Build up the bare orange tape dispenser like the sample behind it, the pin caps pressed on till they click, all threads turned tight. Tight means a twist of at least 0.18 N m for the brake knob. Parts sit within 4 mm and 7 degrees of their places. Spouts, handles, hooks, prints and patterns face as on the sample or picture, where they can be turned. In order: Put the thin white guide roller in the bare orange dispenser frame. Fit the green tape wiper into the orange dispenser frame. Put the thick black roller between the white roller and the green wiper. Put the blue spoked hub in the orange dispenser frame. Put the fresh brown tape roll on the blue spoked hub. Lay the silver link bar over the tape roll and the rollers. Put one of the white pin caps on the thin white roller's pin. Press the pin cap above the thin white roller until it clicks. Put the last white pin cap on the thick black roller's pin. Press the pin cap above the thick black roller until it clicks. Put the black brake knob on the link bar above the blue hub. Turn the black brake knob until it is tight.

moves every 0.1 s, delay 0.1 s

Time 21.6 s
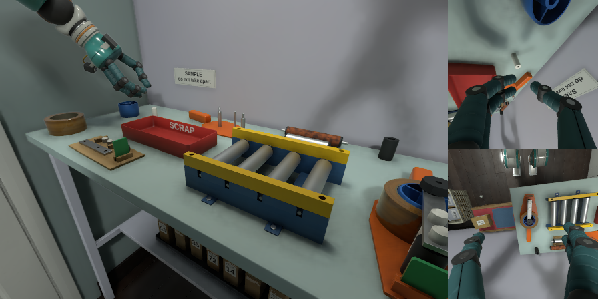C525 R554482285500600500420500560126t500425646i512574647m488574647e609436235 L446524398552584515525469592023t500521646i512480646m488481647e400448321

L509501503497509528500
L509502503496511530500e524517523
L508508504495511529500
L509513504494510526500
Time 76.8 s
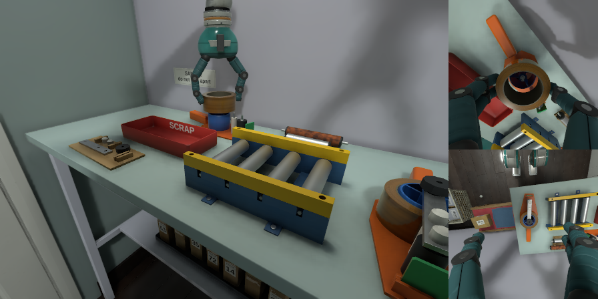C525 R553482284500600500421500561126t500425646i512574647m488574647e607436234 L497529382501600502599499516076t500547645i512455647m488454647e433467341

hold
hold
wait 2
L499500500499500501500
L499501500
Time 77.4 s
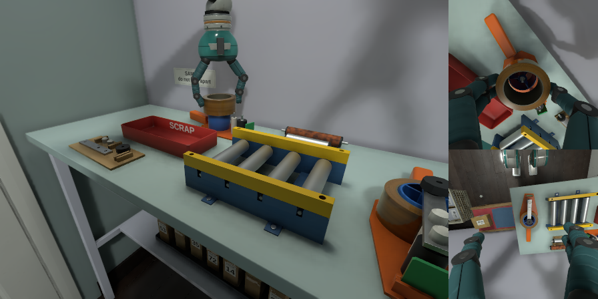C525 R554482285500600500420500560126t500425646i512574647m488574647e609436235 L498529383501600501599499517076t500547645i512455647m488454647e434466341

L500502500
L500504500500500501500
L500505500
L500504500
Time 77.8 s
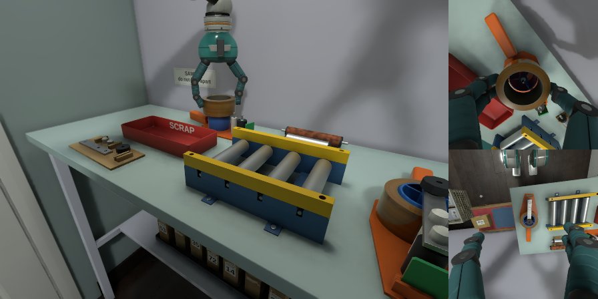C525 R554482285500600500420500560126t500425646i512574647m488574647e609436235 L497531383500600501599500517076t500547645i512455647m488454647e435467341

L500503500
hold
hold
hold
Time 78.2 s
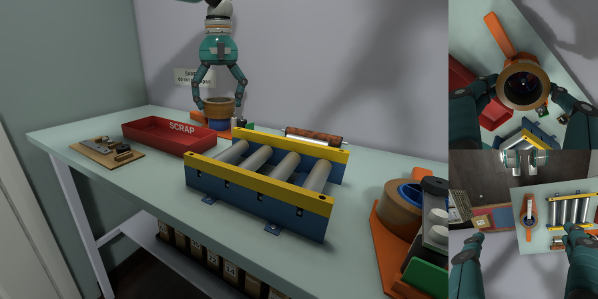C525 R554482285500600500420500560126t500425646i512574647m488574647e609436235 L497531383500600501599500517076t500547645i512455647m488454647e435467341

L500507500t500471495i500522497m500523497
L500514500t500463492i500528495m500529495
L499518500t500463492i500529495m500530495
L499521500t500462491i500530495m500531495
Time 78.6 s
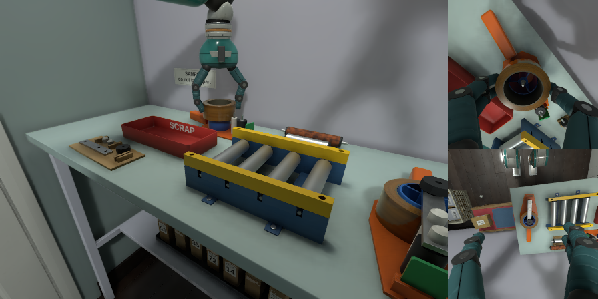C525 R554482285500600500420500560126t500425646i512574647m488574647e609436235 L498534383500600501599500517075t500547645i512455646m488455646e435469342

L499522500
L499522499
L499521499
L499517499
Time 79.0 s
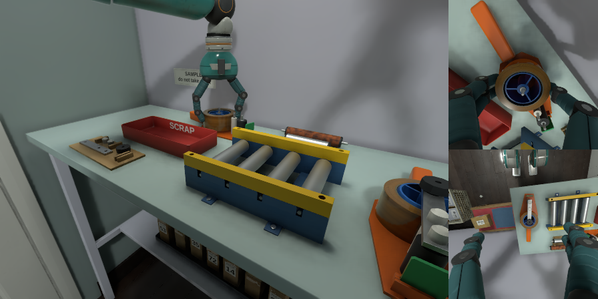C525 R554482285500600500420500560126t500425646i512574647m488574647e609436235 L498540383500600501599500517074t500546645i512455646m488455646e436471342

L499514499
hold
hold
L498515500
L498517500
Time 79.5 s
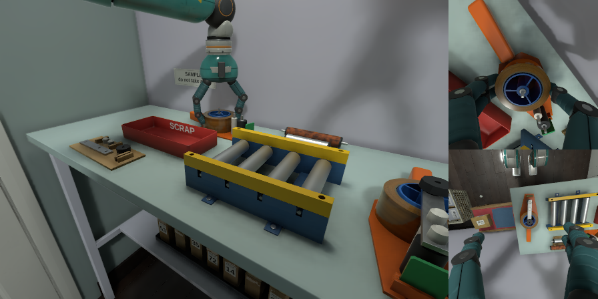C525 R554482285500600500420500560126t500425646i512574647m488574647e609436235 L498540383500600502599500517074t500546645i512455646m488454646e436472342

hold
hold
L498508499t500471495i500523497m500523497
L498501499t500490500i500508500m500508500
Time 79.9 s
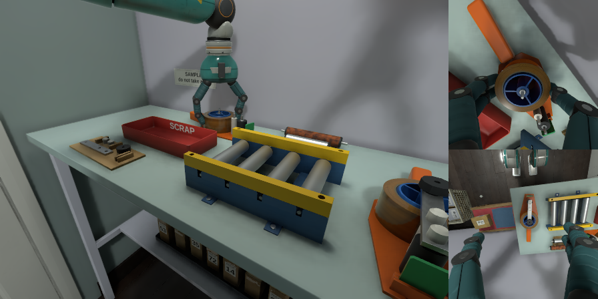C525 R554482285500600500420500560126t500425646i512574647m488574647e609436235 L498541384500600501599500517075t500547645i512455646m488454646e436472342

L499500499t500501500i500499500m500499500
Lt500502500i500498500m500498500
Lt500503500i500497500m500497500
Lt500503500i500496500m500496500
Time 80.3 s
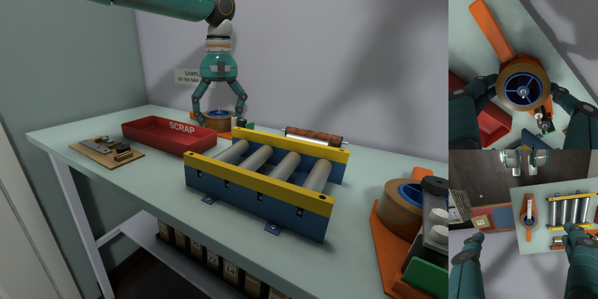C525 R554481285500600500420500560126t500425646i512574647m488574647e609435235 L497540383500600501599500517081t500550645i512452646m488452646e435471341

Lt500505500i500495500m500495500
Lt500503500m500497500
Li500498500
hold
L500498500
L500490500
L499480500
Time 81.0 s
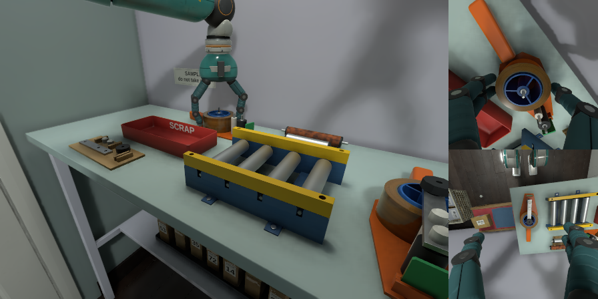C525 R554482285500600500420500560126t500425646i512574647m488574647e609436235 L497539383500600501599500517088t500553645i512448646m488448646e435471341

L495469498500499500500
L489463494499496500500t500494500i500505500m500505500
L476472487499491500500t500486500i500513500m500513500
L462485481500487500500
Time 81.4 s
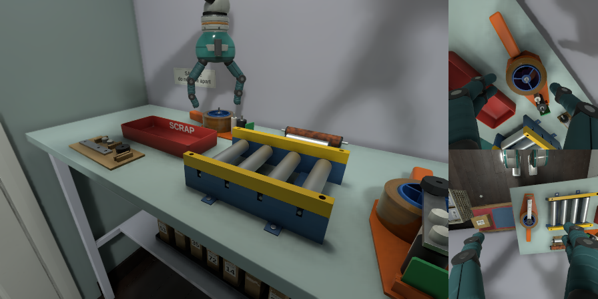C525 R553482284500600500421500561126t500425646i512574647m488574647e607436234 L491526379500600500597500523078t500548645i512453646m488453646e428464340

L455495478500485500500i500512500m500513500
L455498478499484500500i500512500m500512500
L455500478499484500500t500497500i500512500m500512500
L455500478500484500500t500489500i500512500m500512500
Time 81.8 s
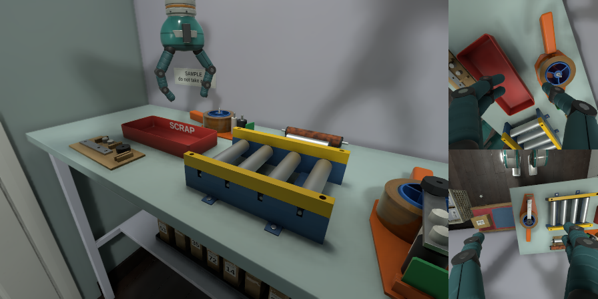C525 R554482285500600500420500560126t500425646i512574647m488574647e609436235 L472524370500600500589500546055t500539645i512467646m488468646e409454330

L454500477499484501500t500488500i500512500m500512500
L454500477499484501500t500488500i500505500m500505500
L455500478499484500500t500489500i500505500m500505500
L456501478500484500500t500498500e481471465
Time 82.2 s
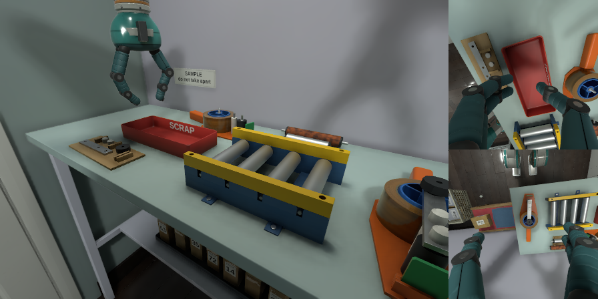C525 R554482285500600500420500560126t500425646i512574647m488574647e609436235 L454524361500600500577501564033t500527645i512477646m488477646e398439315

L456505478500485500500t500489496i500512497m500512497
L459510480499486500500t500498500i500501500m500501500
L469523486499489501500t500487496i500508497m500508497
L482533492500494501500t500502502i500496501m500496501
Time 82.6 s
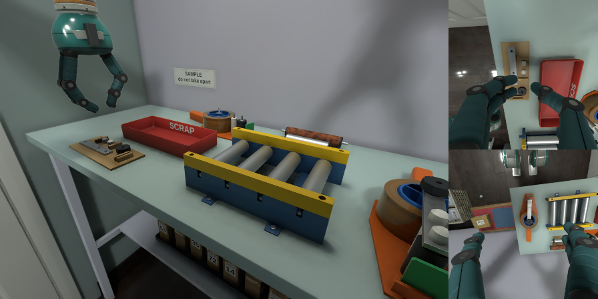C525 R554482285500600500420500560126t500425646i512574647m488574647e609436235 L436527352500600499560501580019t500520644i512483645m488483645e393431304

L492531496500497500500t500498500i500503500m500502500
L497522499t500506503i500496502m500495502
L499513500i500497501
L500507501m500497501
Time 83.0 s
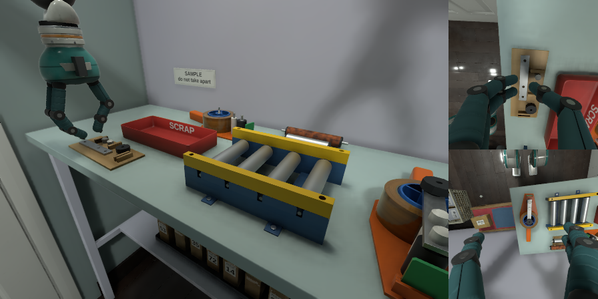C525 R553482284500600500421500561126t500425646i512574647m488574647e607436234 L431540350500600499557501582021t500520645i512482646m488481646e393434307

hold
hold
hold
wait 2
L501505499500501500500t500498500i500501500m500501500
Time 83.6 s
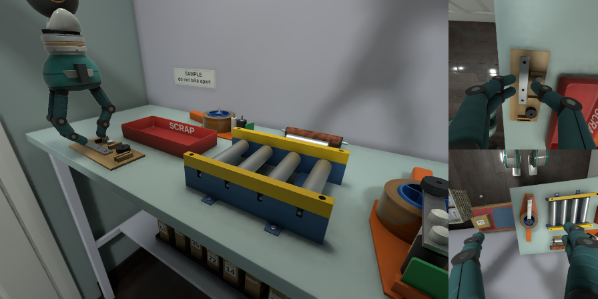C525 R554482285500600500420500560126t500425646i512574647m488574647e609436235 L432540350500600499557501582024t500521646i512480646m488480646e394434307

L501509499t500493498i500504499m500504499
L500509500t500498499i500501500m500501500
L500505500t500493498i500505499m500505499
L500502500t500500501i500502501m500502501
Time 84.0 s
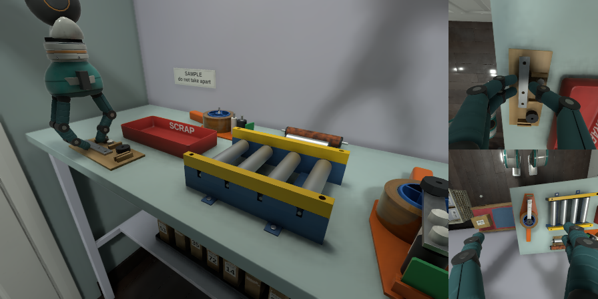C525 R554482285500600500420500560126t500425646i512574647m488574647e609436235 L432544350500600499558501582015t500516644i512483646m488483646e395435309

L500501500t500497499i500502499m500502499
Lt500500502i500501501m500501501
Lt500497501i500504500m500504500
hold
Lt500495500i500505500m500505500
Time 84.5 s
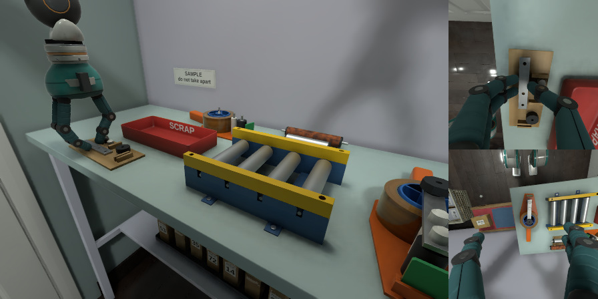C525 R554482285500600500420500560126t500425646i512574647m488574647e609436235 L432544350500600499558501582010t500514646i512487646m488487646e395435309

Lt500495500i500505500m500505500
Lt500499500i500501500m500501500
Lt500493497i500505498m500505498
Lt500492497i500506498m500506498
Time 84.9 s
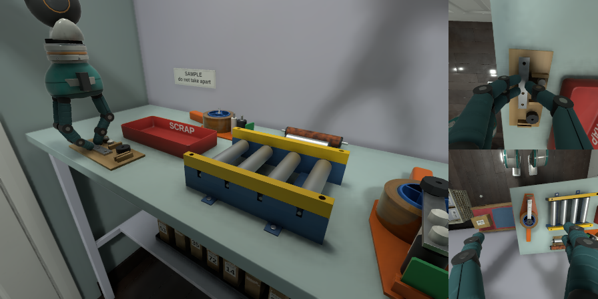C525 R554482285500600500420500560126t500425646i512574647m488574647e609436235 L432544350500600499558501582005t500511646i512489647m488489647e395435309

Lt500492497i500506498m500506498
Lt500493497m500506498
Li500506498
Lt500492496i500507497m500507497
Lt500491496
L500499500
L500490500t500489495i500509497m500509497
L501477500
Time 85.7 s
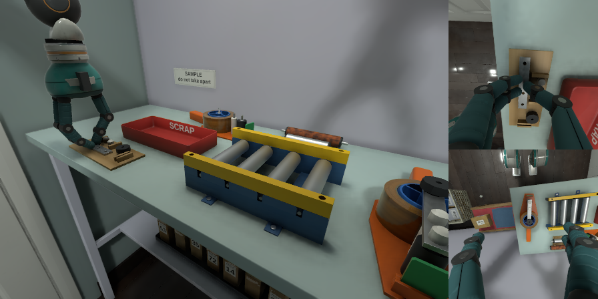C525 R554482285500600500420500560126t500425646i512574647m488574647e609436235 L432543350500600499558501582000t500508645i512490646m488491646e394434308

L504463501t500488494i500510496m500510496e494489483
L511456503500501500500
L526465509500503500500
L540479514500505500500
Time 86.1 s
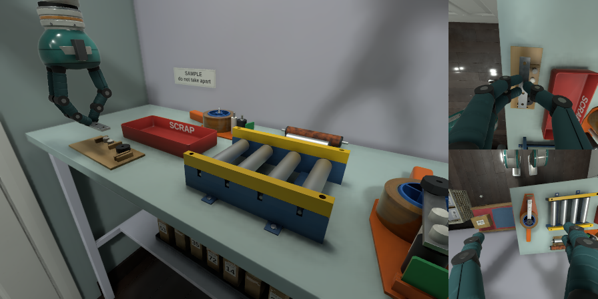C525 R554481285500600500420500560126t500425646i512574647m488574647e609435235 L438525352500600500559500580000t500508645i512491647m488491647e393431304

L548491517500505500500
L550497518500505500500
L550500519500505499500
L551501519500505499500
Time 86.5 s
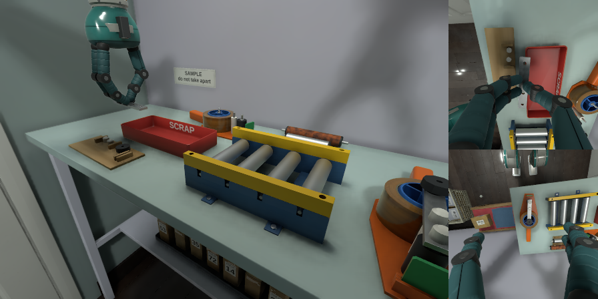C525 R554481285500600500420500560126t500425646i512574647m488574647e609435235 L457523359500600500565501576000t500508645i512491647m488491647e400444319

L551501518500505500500
L551500518501505500500e537528532
L550500518501505500500e540523528
L550500518500505500500
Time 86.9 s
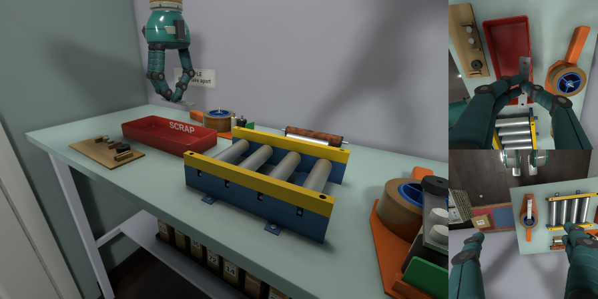C525 R554481285500600500420500560126t500425646i512574647m488574647e609435235 L480523367500600500571500571000t500508645i512491647m488491647e416457334

L549503517500505500500
L546506516501505499500
L532511511501504499500
L518515507
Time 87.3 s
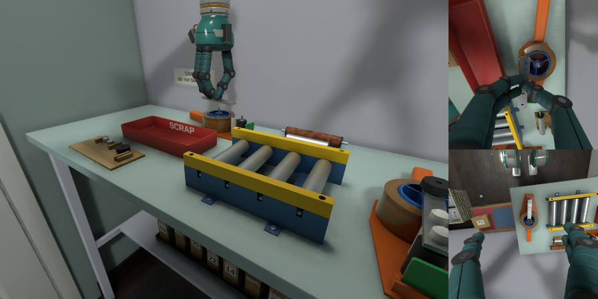C525 R553482284500600500421500561126t500425646i512574647m488574647e607436234 L501526374500600500577500564000t500508645i512491647m488491647e433466341

L507512503
L501507501500500500500
L500503500
hold
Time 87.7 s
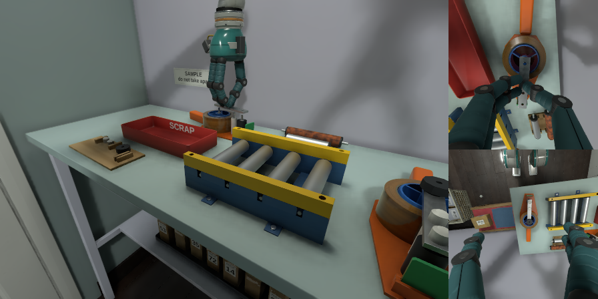C525 R554482285500600500420500560126t500425646i512574647m488574647e609436235 L503529376500600500576500564000t500508645i512491647m488491647e436468342

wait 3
L499500500
hold
L500501500499500501500
hold
